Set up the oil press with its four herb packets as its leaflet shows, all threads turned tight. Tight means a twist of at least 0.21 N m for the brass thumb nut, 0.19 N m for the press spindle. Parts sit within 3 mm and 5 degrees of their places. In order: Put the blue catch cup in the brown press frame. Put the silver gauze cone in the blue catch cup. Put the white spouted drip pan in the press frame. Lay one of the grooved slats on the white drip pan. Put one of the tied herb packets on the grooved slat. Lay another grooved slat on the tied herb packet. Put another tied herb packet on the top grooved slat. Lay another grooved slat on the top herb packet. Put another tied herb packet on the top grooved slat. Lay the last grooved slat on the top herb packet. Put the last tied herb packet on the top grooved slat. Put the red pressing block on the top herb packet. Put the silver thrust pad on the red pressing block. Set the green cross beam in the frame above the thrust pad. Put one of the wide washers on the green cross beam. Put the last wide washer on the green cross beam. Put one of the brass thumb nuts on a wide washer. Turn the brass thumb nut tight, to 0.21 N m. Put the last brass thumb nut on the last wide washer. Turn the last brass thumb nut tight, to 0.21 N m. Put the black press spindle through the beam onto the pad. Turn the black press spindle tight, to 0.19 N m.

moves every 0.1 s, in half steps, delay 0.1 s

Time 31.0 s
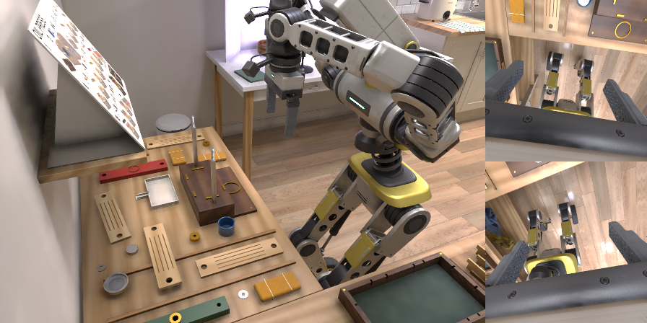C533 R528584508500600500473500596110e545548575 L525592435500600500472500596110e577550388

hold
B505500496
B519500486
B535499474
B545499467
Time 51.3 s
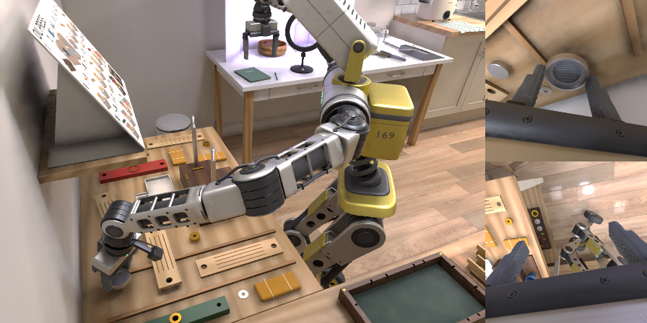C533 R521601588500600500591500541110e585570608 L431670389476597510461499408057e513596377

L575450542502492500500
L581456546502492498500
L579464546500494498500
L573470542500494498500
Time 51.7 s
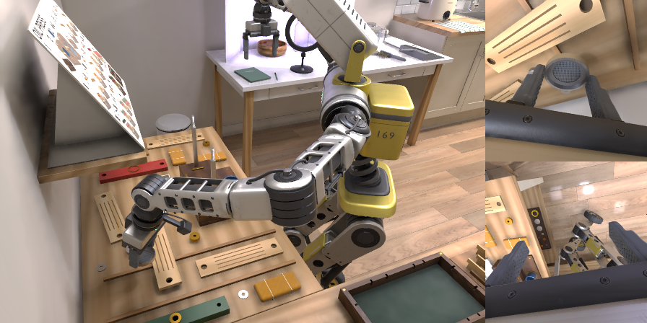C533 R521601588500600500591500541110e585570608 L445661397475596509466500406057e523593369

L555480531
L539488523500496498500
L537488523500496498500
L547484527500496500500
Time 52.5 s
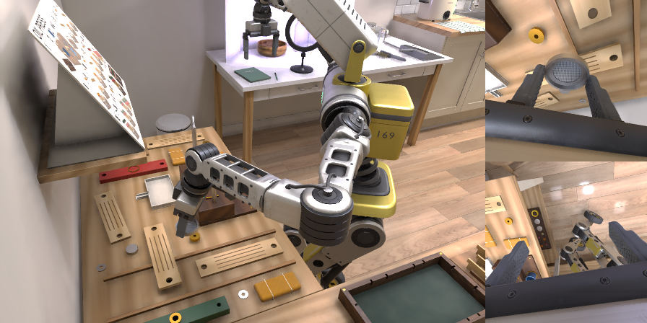C533 R521601588500600500591500541110e585570608 L472651414475597506476499403057e538596361

L576470566500486498500
L570470570502484500500
L558474568502482500500
L544478563500482498500
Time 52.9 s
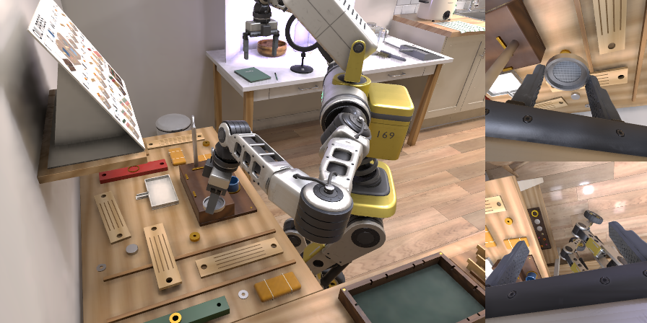C533 R521601588500600500591500541110e585570608 L487645429474596503488500401057e534594363

L527484547500486498500e457464525
L517490536500490500500
L517490544502488500500
L522490559502484500500
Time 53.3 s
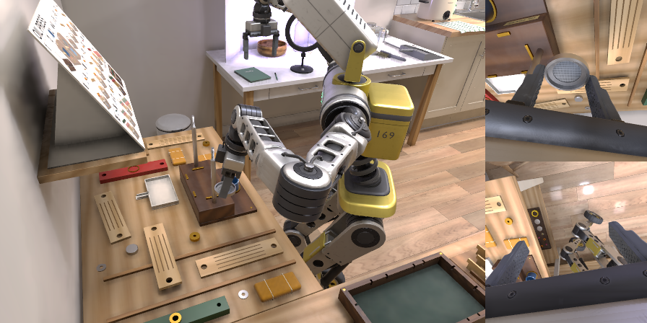C533 R521601588500600500591500541110e585570608 L492642438474597501498500400057e525587369

L522492579500484500500
L520500593500484500500e415442596
L512512594500486500500
L506520584502490500500
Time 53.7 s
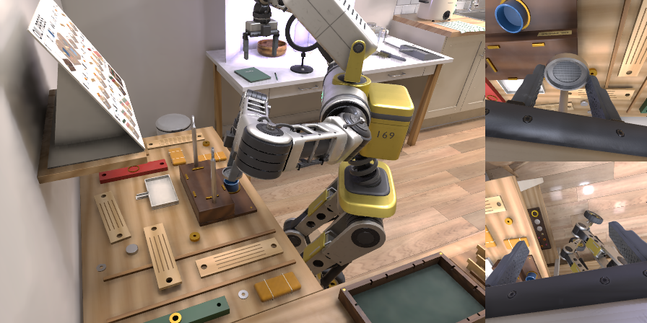C533 R521601588500600500591500541110e585570608 L496642457474596497509499400057e507576388

L502520562
L497516542
L495520540
L493528548
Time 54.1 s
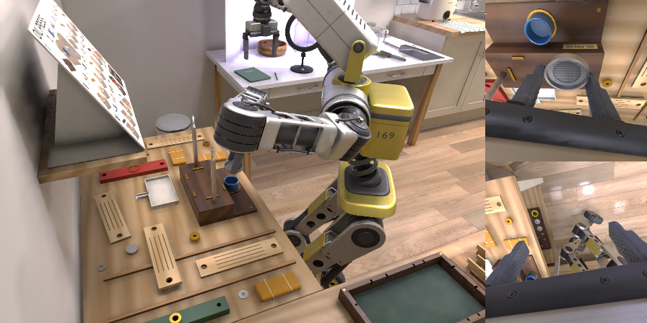C533 R521601588500600500591500541110e585570608 L496647468474597497511500401057e500575401

L492544558
L492554560e470520577
L495552542
L499540522
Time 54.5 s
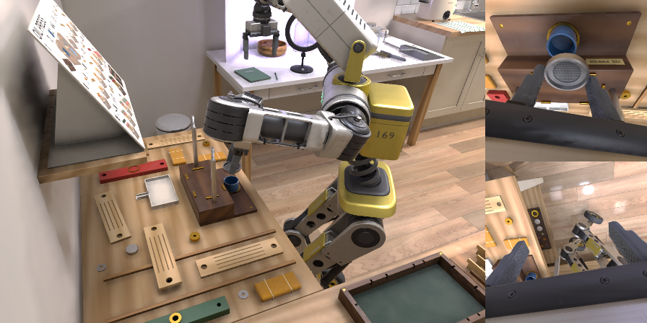C533 R521601588500600500591500541110e585570608 L494657480474597497511500401057e493579415

L500522506
hold
hold
hold
L500514500
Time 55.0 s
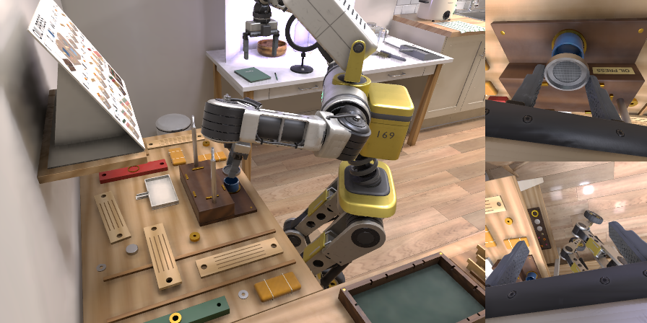C533 R521601588500600500591500541110e585570608 L494660481474597498511500401057e493581416

L502528502
L502528502
L500520500
L500514500
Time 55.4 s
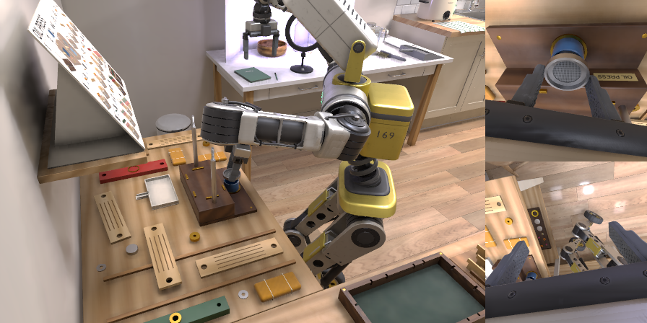C533 R521601588500600500591500541110e585570608 L495665481474597497511500401057e492585418

L500514500
L500514500
L500514500
L500508500
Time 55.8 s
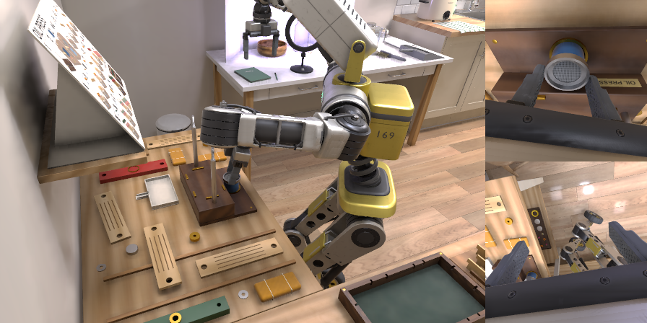C533 R521601588500600500591500541110e585570608 L495668481474597497511500401057e491586418

hold
hold
L500500500498500500512
hold
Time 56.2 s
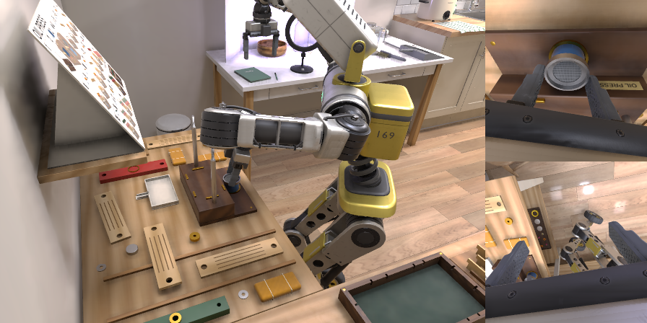C533 R521601588500600500591500541110e585570608 L495668481474597497511500401057e491587418

L500500500
hold
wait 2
L504488500
L506474502
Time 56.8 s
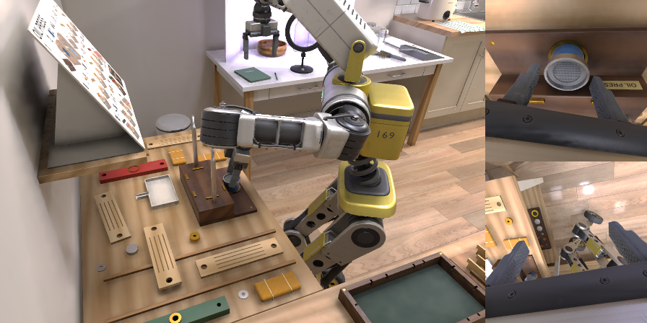C533 R521601588500600500591500541110e585570608 L495667481474597497511500401069e491586419

L502462504e506472498
L492458510500500500534e506470500
L477446527e506468512
L467438541
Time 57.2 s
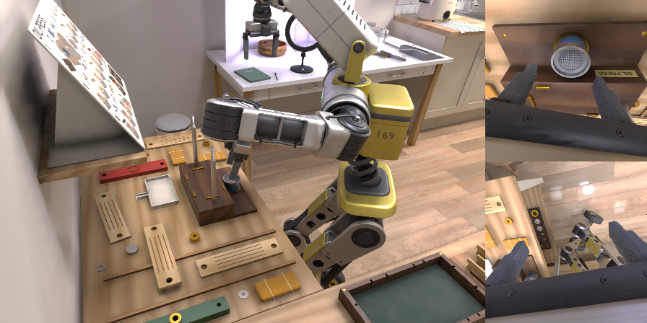C533 R521601588500600500591500541110e585570608 L493658484474596497511500401103e493580419

L467448541
L473464533
L473472527
L471468523500502498500
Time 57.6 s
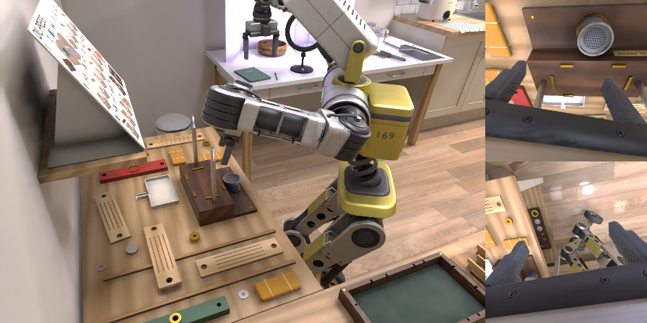C533 R521601588500600500591500541110e585570608 L487649491474597497511500401103e493577424

L464454507498510498500
L458442487496518496500
L463446461496522494500
L475456445496524494500
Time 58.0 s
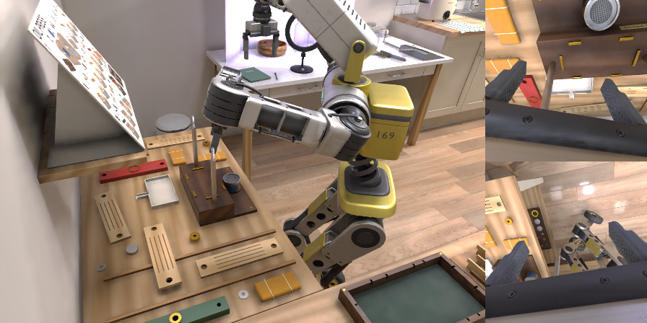C533 R521601588500600500591500541110e585570608 L479639490476597497502497400103e494574422

L487472450496518496500
L491482462496514498500
L487486454496516498500
L476492437496520496500
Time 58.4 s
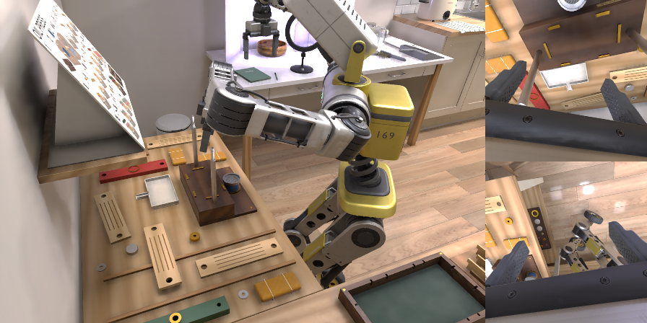C533 R521601588500600500591500541110e585570608 L476633479479598497486494401103e497573409

L458512429496522494500
L442536434496520494500e511526454
L437554454498514496500
L441560472
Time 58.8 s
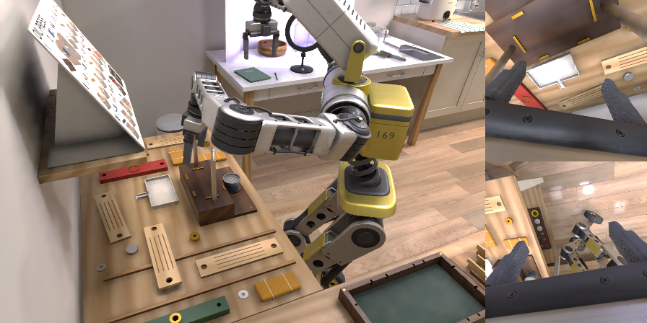C533 R521601588500600500591500541110e585570608 L466637466482598498473493404103e499577400

L456550485498502500500
L470538495
L470538499500502502500
L462548499500504500500
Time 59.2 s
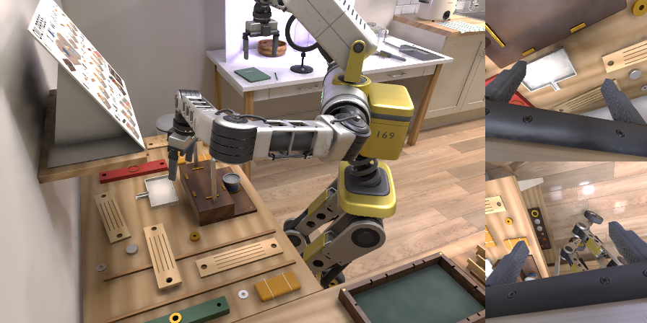C533 R521601588500600500591500541110e585570608 L456649463483598498471493405103e497584400

L448564499498514498500
L442574504496524496500
L446566509496538492500
L458548515496548490500
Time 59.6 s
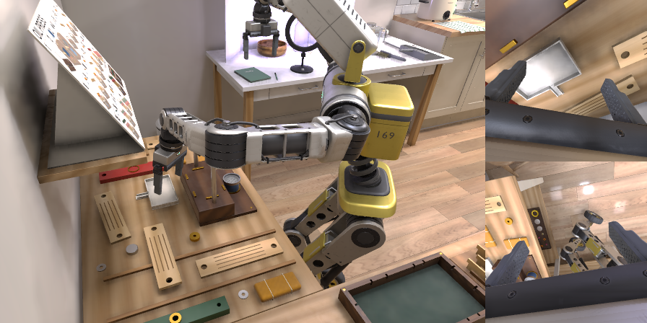C533 R521601588500600500591500541110e585570608 L445663464486599498455492411103e493592407

L474528517496546492500
L488512514498538494500
L494504512498534494500
L496502512498536492500
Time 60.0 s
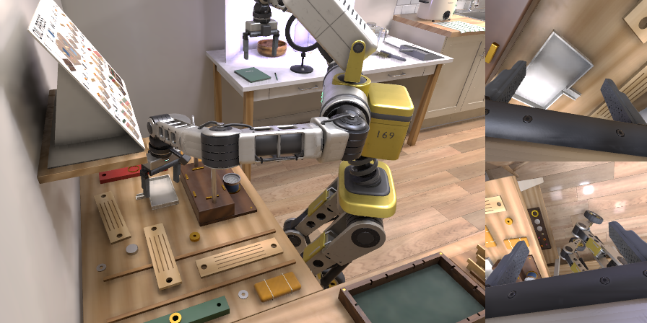C533 R521601588500600500591500541110e585570608 L441667467492600499430493429103e491596414

L496502518498546490500
L495502520500552490500
L496502516500544492500
L498502510500532494500
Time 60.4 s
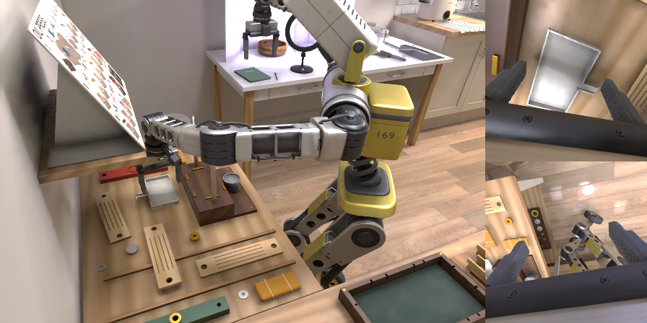C533 R521601588500600500591500541110e585570608 L441668470498600500411498454103e490598418

L498500506500516498500
hold
L500500500500500500500
hold
L500502498
L498516498
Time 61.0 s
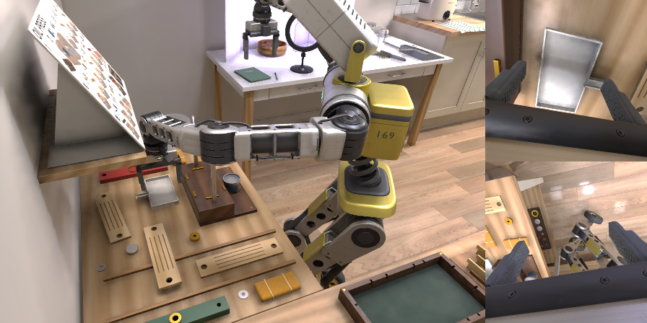C533 R521601588500600500591500541110e585570608 L440668471500600500407500464103e490598421

L498530498
L500542500
L500544498
L498536498
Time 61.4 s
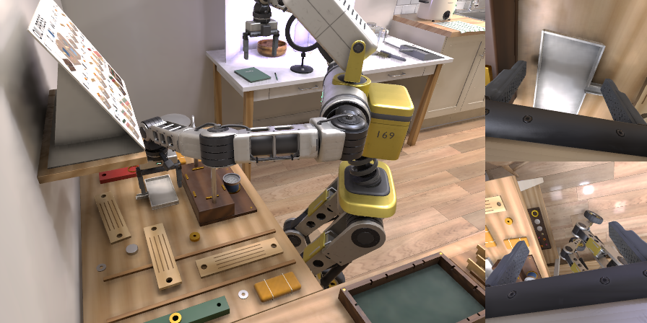C533 R521601588500600500591500541110e585570608 L440675471500600500407500463103e490603422

L500524500
L500512502
hold
hold
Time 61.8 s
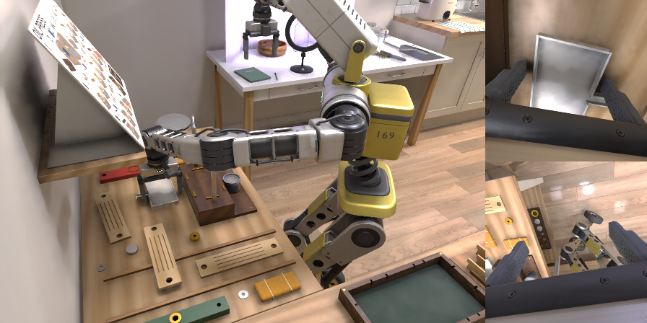C533 R521601588500600500591500541110e585570608 L440679471500600500407500464103e490604423

L500498500500500500476
hold
hold
hold
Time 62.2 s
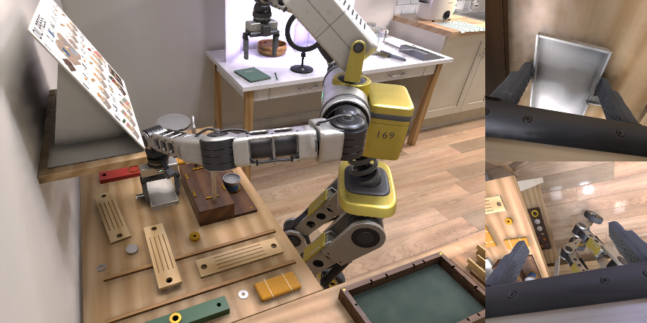C533 R521601588500600500591500541110e585570608 L440679471500600500407500464084e490604423

hold
L500500500500500500493
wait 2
L502482500
L504460502e500470492
L512436508
L520426511
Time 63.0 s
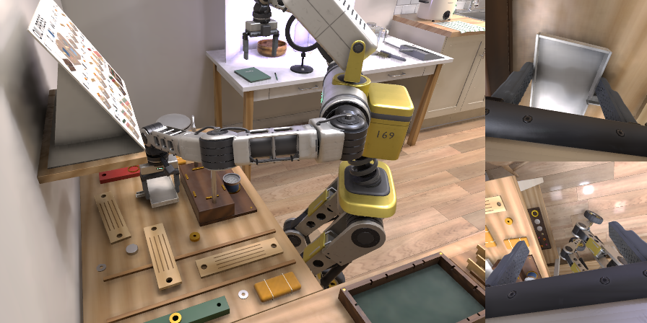C533 R520601588500600500591500541110e585570608 L441674471500600500407500464085e490599421

L522438509
L518456510
L518462516500504500500
L517452522500510500500
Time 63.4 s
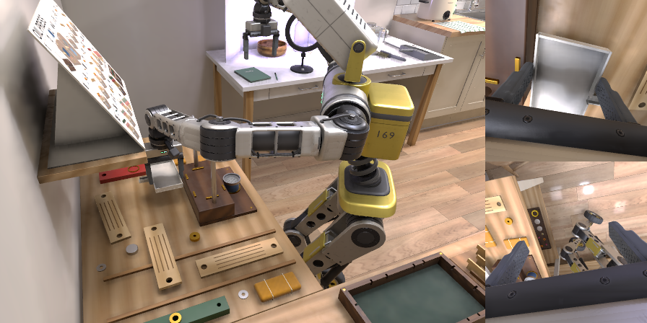C533 R521601588500600500591500541110e585570608 L445662473500600500407500464085e490593419

L505440532502522500500
L493434538500532500500
L489448534500528500500
L487466528500524500500
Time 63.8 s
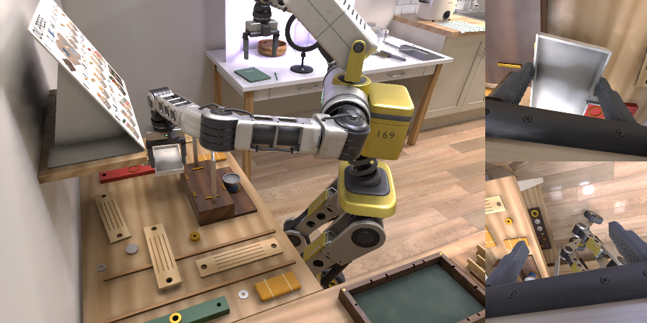C533 R521601588500600500591500541110e585570608 L446649480500600500402500481085e490588425

L485474532500528500500
L483474546500534500500
L492492570500540500500
L500512586500540500500
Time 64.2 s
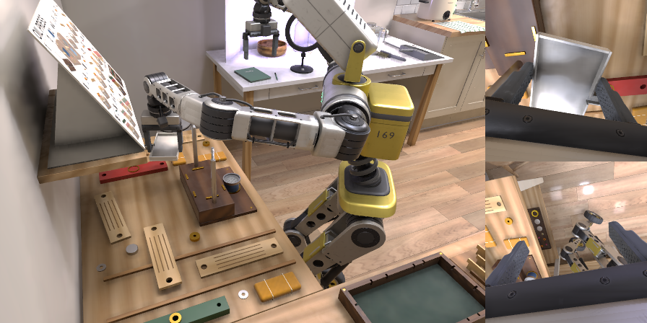C533 R521601588500600500591500541110e585570608 L443644487500600500400500500085e490588433

L508526580500532502500
L510528560502522502500
L509524542502514500500
L511520534500510500500
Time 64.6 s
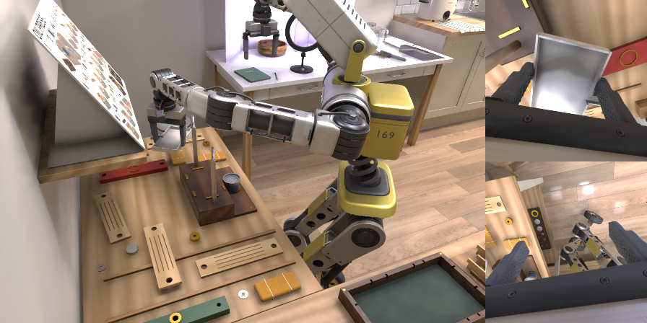C533 R521601588500600500591500541110e585570608 L444648503500600500403500524085e492591449

L521526547500516500500
L534530561500528500500
L552518561500538500500
L561498548502542502500
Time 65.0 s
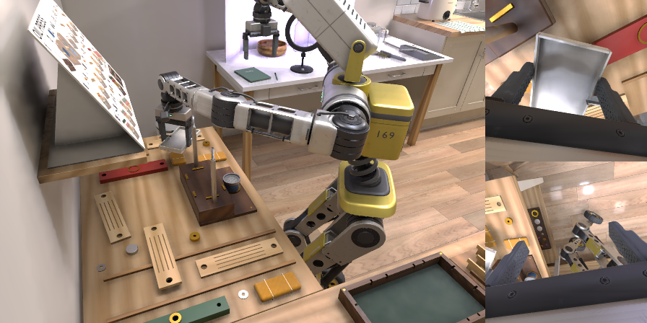C533 R521601588500600500591500541110e585570608 L450655515500600499408501540085e495595459

L553482527502534500500
L540476509500524500500
L538476501500524498500
L542476497500528498500
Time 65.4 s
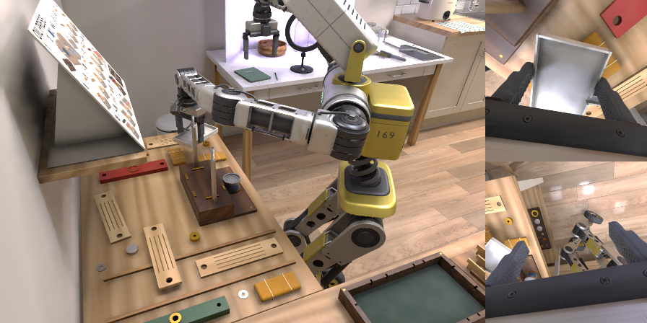C533 R520601588500600500591500541110e585570608 L460651520499600500421499561085e494592456

L548486495500534500500
L548498497500540500500
L534516499500534498500
L516528500500522498500
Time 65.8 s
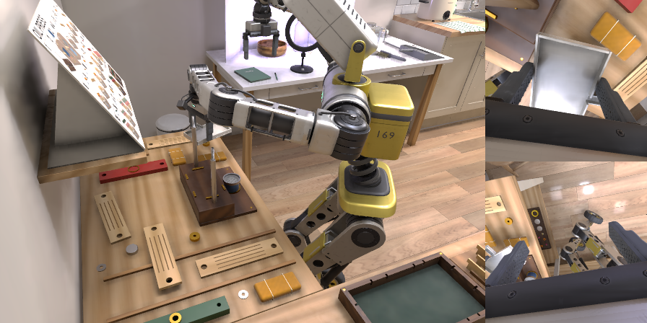C533 R521601588500600500591500541110e585570608 L469649520499600500437499578085e493590451

L504522500500510500500
L500508500
hold
hold
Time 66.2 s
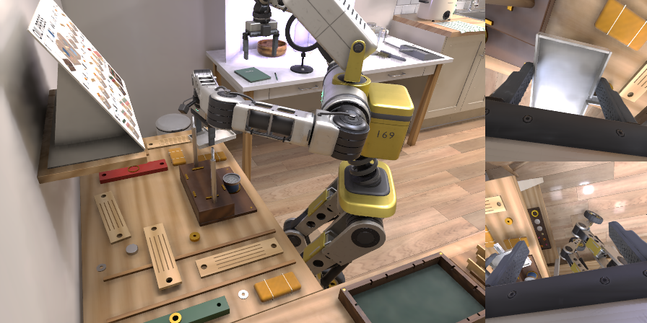C533 R521601588500600500591500541110e585570608 L471653520499600500445500584085e492592451

B500500499
B500500491
B500500477
R502500502 L502498502 B500500460
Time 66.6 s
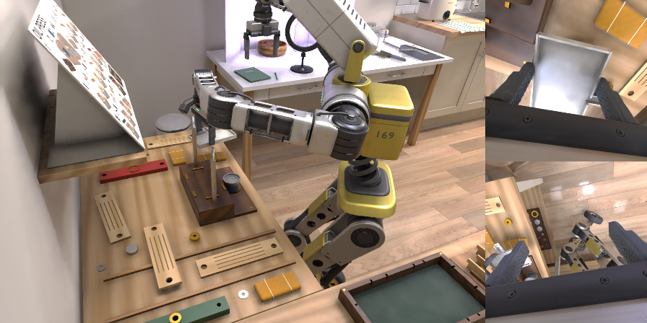C533 R524601590500600500592500539110e589570608 L472653523500600500448500585085e491592454

L502498502500502500500 B500500447
R502500502 L502498502 B500500437
R502500500 B500500432
R502500500 B500500432
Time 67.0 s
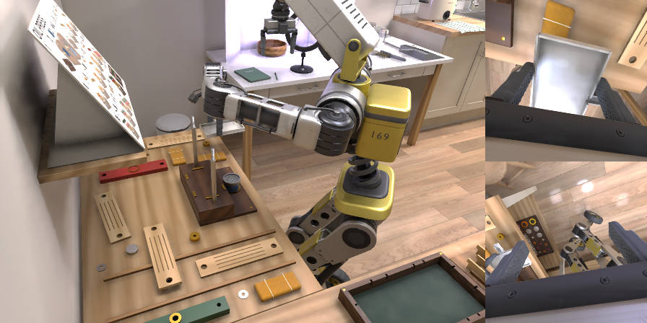C533 R544601600500600500598500522110e612570606 L482653543500600500465500594085e488592472

B500500437
B500500446
B500500458
B500500474
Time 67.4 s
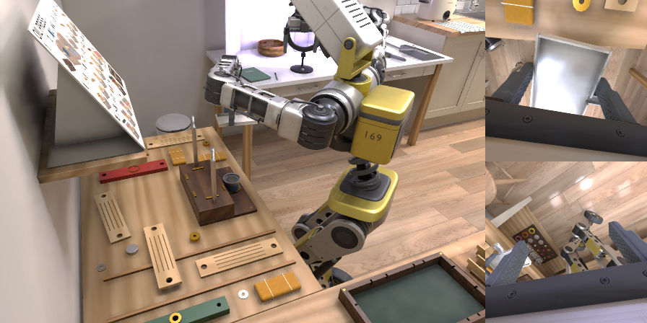C533 R565601606500600500600500505110e632570600 L494653560499600500481500598085e487592489

R498500498 B500500490
R496500498 L498500498
hold
hold
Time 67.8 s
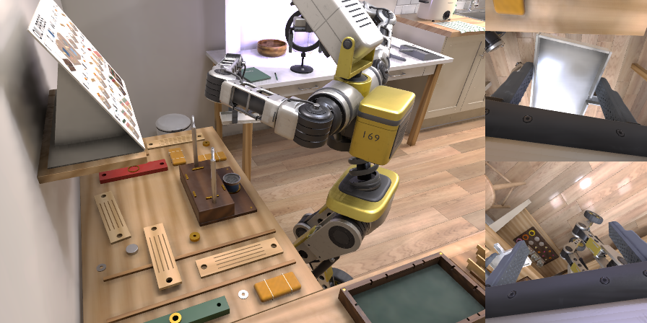C533 R566601606500600500600500503110e634570600 L495653562499600500482500598085e487592490

hold
L499498480500508500500
L497498458500518500500
L492496434500528500500
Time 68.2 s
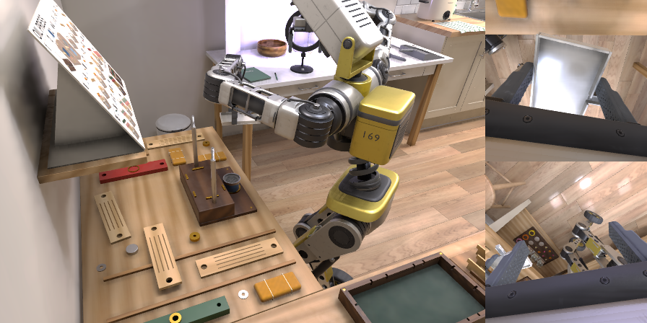C533 R566601606500600500600500503110e634570600 L495653559499600500487500599085e486592489

L492496422500532498500
L494496434500526498500
L497498452498520500500
L497496452498522500500
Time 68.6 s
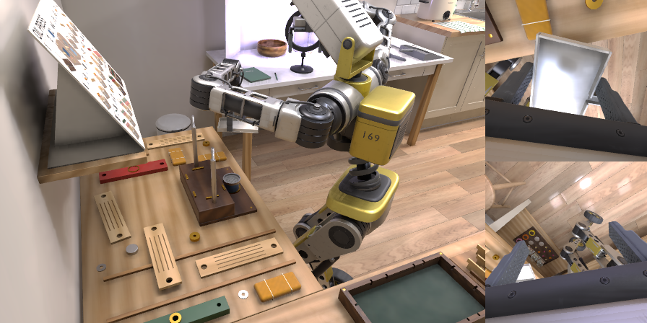C533 R566601606500600500600500503110e634570600 L493653545500600501507499600085e478591475

L494496440500526500500
L492494418500536500500
L491492402500548498500
L493488394498554498500
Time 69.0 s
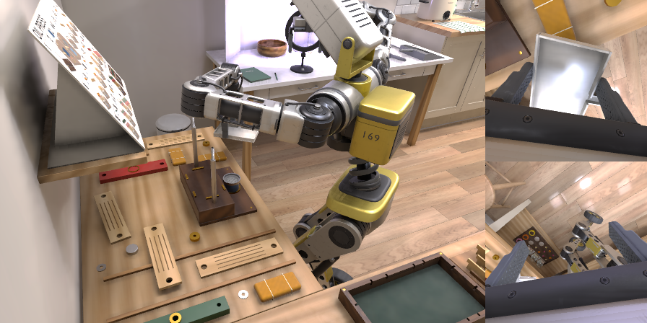C533 R566601606500600500600500503110e634570600 L492652530499600501530500595085e474590463

L495486396498556500500
L496488412498548500500
L496490430498538500500e502494428
L497492448498530500500e505492446
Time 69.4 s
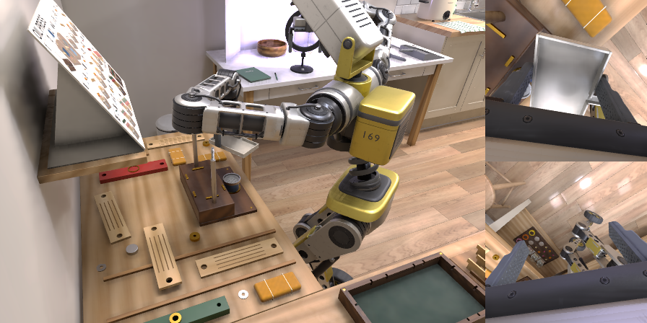C533 R566601606500600500600500503110e634570600 L491649508499600501566500575085e472589438

L497492456500526500500
L492492440500536498500
L484490420498546498500
L470496413498544500500
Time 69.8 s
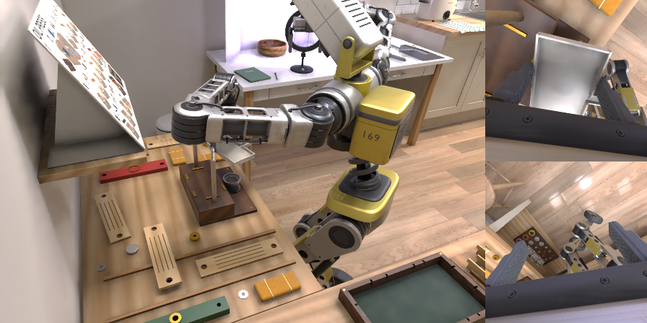C533 R566601606500600500600500503110e634570600 L489648495500600501584500555085e475590423

L460504423500538500500
L461510449500524500500
L465512473498510500500
L460516483498504500500
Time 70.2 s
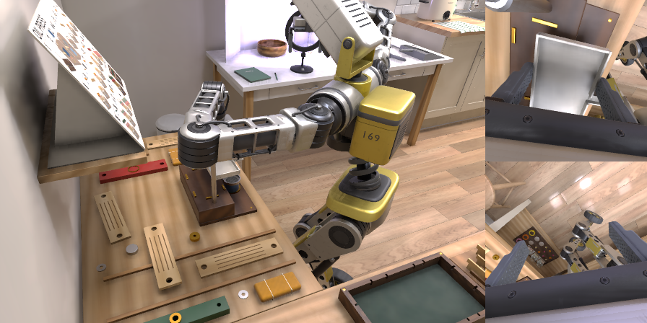C533 R566601606500600500600500503110e634570600 L481649483500600501592500538085e480593410

L453522481
L460528483
L472528489500502502500
L486518496
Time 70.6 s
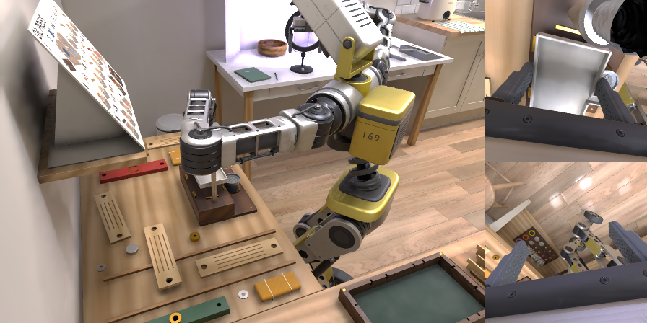C533 R566601606500600500600500503110e634570600 L473654480500600501593499537085e481595408

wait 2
L500498500
L500500500
L500508500
L502518500
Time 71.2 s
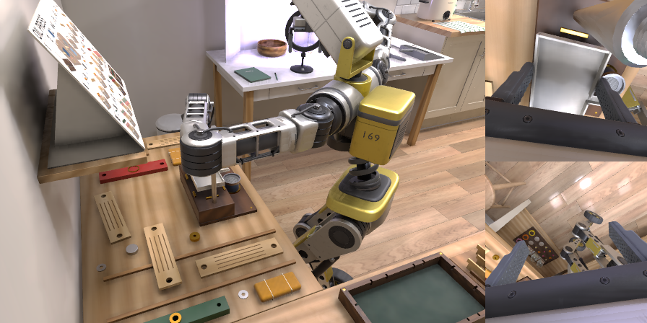C533 R566601606500600500600500503110e634570600 L472656479499600501593500536085e481596407

L502522500500498500500
L500520500
L500512500
hold
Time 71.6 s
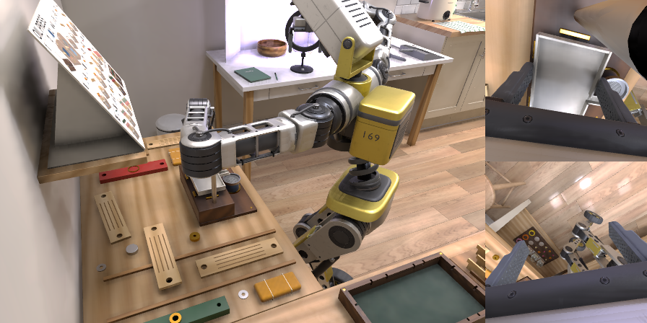C533 R566601606500600500600500503110e634570600 L472661479500600501593500537085e481597408

hold
hold
L500502500
L500508498498500498500e498496504
L500512498e498498504
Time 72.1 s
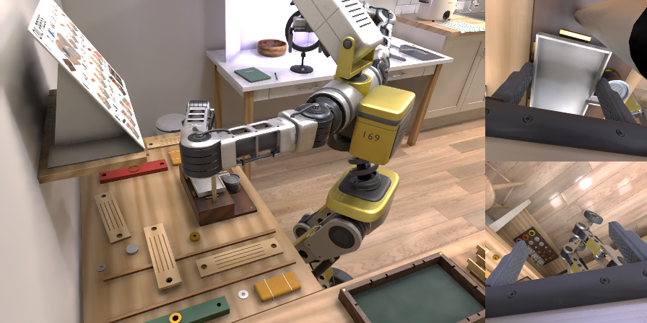C533 R566601606500600500600500503110e634570600 L472661479500600501593500537085e481597408

L500512500e498502504
L500508502
hold
hold
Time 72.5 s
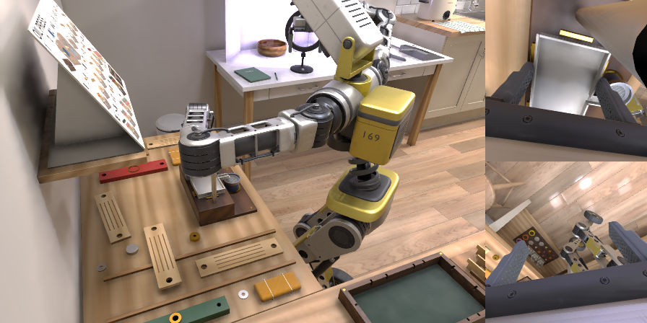C533 R566601606500600500600500503110e634570600 L472664479501600499593500537085e481597409

hold
L500494500502500502500
L502488500
L502484500502500502500
L500486500502500500500
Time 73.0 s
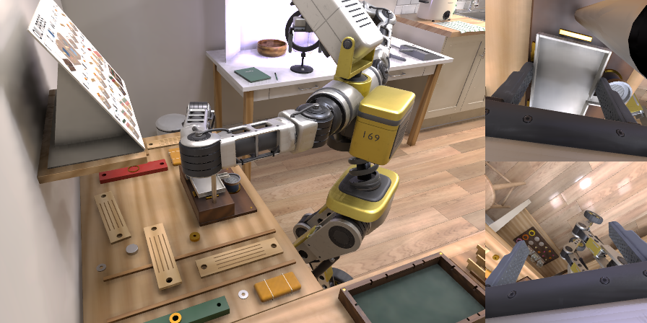C533 R566601606500600500600500503110e634570600 L472662479499600501593500537085e481597408

L500490500
hold
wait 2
L498500500
L498502500502500502500
